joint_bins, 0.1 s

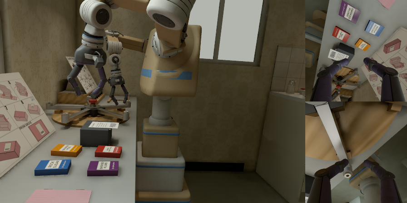R joints 103 12 -108 124 -64 10 -19, 227 -103 891, -20 6 -98, -75 -65 11, 35, tips 0 -26 146, 0 26 147. L joints 164 81 -140 128 -83 24 -11, 294 392 1020, 16 -27 -95, 85 52 0, 35, tips 0 26 146, 0 -25 146. Torso joints 493. Base. Camera 134 1049 1125, -8 -98 -19, -100 6 6

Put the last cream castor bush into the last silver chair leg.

132 142 122 131 124 128 136 72 128 128 128 128 128 128 128 128 128 128 128 127 128 71 128 128 128 128 128 128 129 128 128 128
